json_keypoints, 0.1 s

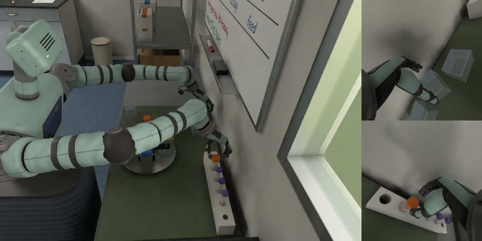R 722 -71 150, 1 0 -100, 97 -25 1, 44, tips 12 11 105, 18 67 106, 4 68 106. L 716 289 88, 0 0 -100, -95 30 0, 80, tips 12 7 104, 18 -86 105, 3 -85 105. Base. Camera 520 -719 801, 8 79 -61, 100 -6 4
{"right": {"points": [721.4, -71.3, 269.9, 691.1, -63.4, 149.7, 753.0, -79.6, 150.1], "thumb": [12.4, 11.2, 104.6], "index": [18.0, 67.3, 105.5], "middle": [3.7, 68.3, 105.6]}, "left": {"points": [716.2, 288.9, 208.4, 668.6, 303.8, 88.5, 763.5, 273.6, 88.4], "thumb": [12.4, 6.8, 104.4], "index": [17.9, -85.9, 105.4], "middle": [3.1, -85.0, 105.4]}, "base": [0.0, 0.0, 0.000]}

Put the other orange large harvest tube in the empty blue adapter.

{"right": {"points": [722.2, -72.4, 253.4, 695.3, -65.9, 133.5, 748.0, -79.7, 133.3], "thumb": [12.4, 16.5, 104.6], "index": [18.0, 62.3, 105.5], "middle": [3.7, 62.7, 105.6]}, "left": {"points": [716.2, 288.9, 208.4, 668.7, 303.8, 88.4, 763.4, 273.6, 88.3], "thumb": [12.4, 7.0, 104.7], "index": [17.9, -85.9, 105.6], "middle": [3.1, -85.2, 105.4]}, "base": [0.1, -0.1, 0.000]}
